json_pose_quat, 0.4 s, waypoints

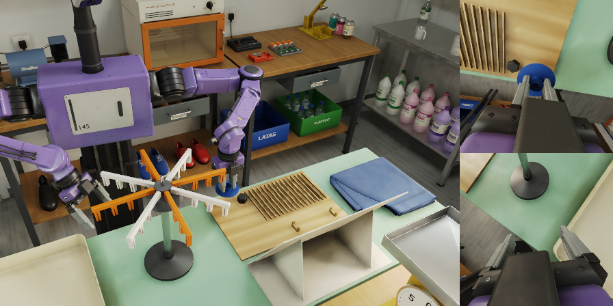R 390 -61 130, 35 44 -83, 78 -62 -1, 94. L 370 355 114, 0 0 -100, 14 -99 0, 29. Base. Camera 1311 -13 1006, -75 29 -60, 34 94 3
{"right": {"position": [0.390, -0.061, 0.130], "rotation": [0.129, -0.862, -0.414, -0.263], "gripper": 0.094}, "left": {"position": [0.370, 0.355, 0.114], "rotation": [0.000, -0.998, -0.068, -0.002], "gripper": 0.029}, "base": [0.000, 0.000, 0.000]}

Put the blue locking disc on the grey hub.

{"right": {"position": [0.391, -0.061, 0.130]}, "left": {"position": [0.438, 0.374, 0.258], "rotation": [0.002, -0.998, -0.068, 0.001], "gripper": 0.001}}
